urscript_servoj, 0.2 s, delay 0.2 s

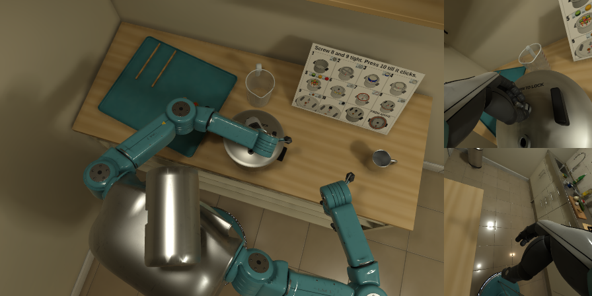R joints 57 75 -52 127 78 -115 163, 330 -382 237, 14 27 -95, -41 -86 -30, 66, tips 15 7 124, 21 88 125, 4 88 125. L joints 81 -6 -91 77 51 -113 131, 464 -21 191, 0 0 -100, -61 -79 0, 19, tips 15 -28 125, 24 -62 125, 7 -62 126. Torso joints 418. Base. Camera 60 -190 1395, 23 19 -95, 51 -86 -5
servoj([0.9861, 1.3176, -0.9096, 2.2248, 1.3669, -2.0152, 2.8395]) # right
rq_move(79) # right
set_thumb([0.015, 0.007, 0.124]) # right
set_index([0.021, 0.088, 0.125]) # right
set_middle([0.004, 0.088, 0.125]) # right
servoj([1.4125, -0.1118, -1.5957, 1.3425, 0.8910, -1.9786, 2.2866]) # left
rq_move(206) # left
set_thumb([0.015, -0.028, 0.125]) # left
set_index([0.024, -0.062, 0.125]) # left
set_middle([0.007, -0.062, 0.126]) # left
set_torso([0.418])
set_base([0.000, 0.000, 0.0000])

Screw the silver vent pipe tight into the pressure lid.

rq_move(80) # right
set_thumb([0.014, 0.006, 0.124]) # right
set_index([0.021, 0.087, 0.125]) # right
rq_move(250) # left
set_thumb([0.016, -0.038, 0.123]) # left
set_index([0.023, -0.058, 0.125]) # left
set_middle([0.006, -0.057, 0.124]) # left
set_base([0.000, 0.000, 0.0004])
